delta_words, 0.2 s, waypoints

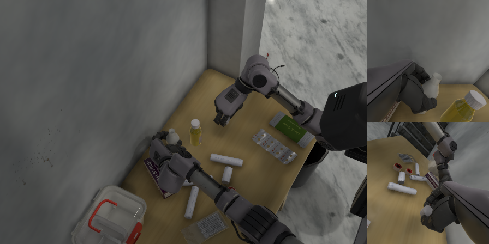R 94 1501 953, -15 99 6, -72 -7 -69, 19, tips 15 31 123, 22 65 125, 5 65 125, -12 41 57, -28 39 52. L -93 1525 892, 40 57 71, 87 0 -49, 38, tips 14 -20 124, 23 -72 125, 5 -73 125, -11 -40 59, -27 -38 54. Base. Camera 1600, -3 85 53, 100 4 0

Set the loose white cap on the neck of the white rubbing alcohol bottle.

R left 26 up 46 near 8 tipaway 1 tipleft 4 close 15t504528488i499485495m500485494r500501499l500501499 L down 2 tipaway 0 close 14t503466489i499517496m500518494r500500499l500500499 B500500500
